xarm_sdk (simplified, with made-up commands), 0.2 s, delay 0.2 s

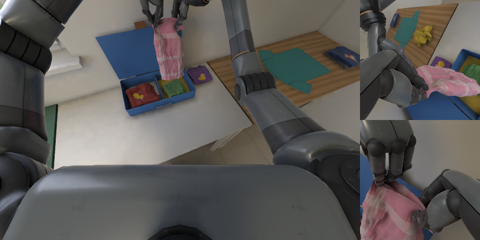R 729 18 368, 0 38 -93, 82 53 22, 0, tips 17 39 123, 24 52 125, 6 51 124, -13 48 121. L 694 106 391, 28 10 -96, -5 99 9, 0, tips 16 -43 123, 24 -53 126, 6 -47 124, -13 -47 121. Base. Head 0 63. Camera 114 0 645, 45 0 -89, 0 -100 0
right.set_servo_cartesian([728.6, 18.4, 367.7, 166.6, -18.0, 127.1])
right.set_gripper_position(0)
right.move_thumb(16.6, 39.1, 122.7)
right.move_index(23.9, 52.0, 125.2)
right.move_middle(5.6, 51.0, 124.4)
right.move_ring(-12.6, 47.6, 121.4)
left.set_servo_cartesian([694.2, 105.8, 390.7, 174.5, 16.2, -178.5])
left.set_gripper_position(0)
left.move_thumb(15.5, -43.3, 123.1)
left.move_index(24.0, -53.3, 125.8)
left.move_middle(5.6, -47.1, 124.3)
left.move_ring(-12.6, -47.2, 121.2)
base.move(0.0, 0.0, 0.0)
head.move(-0.1, 63.0)

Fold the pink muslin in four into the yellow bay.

right.set_servo_cartesian([754.4, 27.4, 358.3, 166.2, -17.6, 126.7])
right.move_thumb(20.6, 67.0, 109.5)
right.move_index(21.9, 32.9, 115.9)
right.move_middle(5.6, 41.0, 119.3)
right.move_ring(-12.8, 47.5, 121.4)
left.set_servo_cartesian([720.2, 118.2, 379.4, 174.3, 17.0, -177.3])
left.move_thumb(21.3, -71.4, 108.6)
left.move_index(21.8, -30.4, 115.2)
left.move_middle(5.6, -38.0, 119.1)
left.move_ring(-12.7, -47.9, 121.2)
